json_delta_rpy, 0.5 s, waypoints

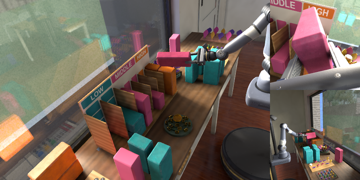R 565 218 364, 97 14 -22, 23 -87 44, 54. Base. Camera 74 1405 1094, 52 -61 -60, -82 -55 -16

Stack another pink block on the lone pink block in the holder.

{"arm": {"position": {"x": -61.0, "y": 140.5, "z": -78.0}, "rotation": {"roll": 19.5, "pitch": 1.9, "yaw": -10.0}, "grip": 0.47}}
